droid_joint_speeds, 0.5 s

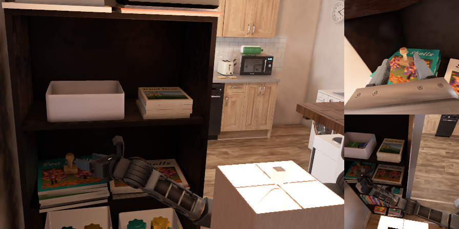R joints 20 64 -15 63 -39 -60 -133, 1122 -321 147, 64 -76 -11, -77 -64 -6, 60. Torso joints 441. Camera 1129 773 659, -25 -92 -30, -97 24 5

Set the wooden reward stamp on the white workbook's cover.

[0.01, 0.13, -0.04, -0.33, -0.06, 0.11, 0.04, 0.36, 0.000]
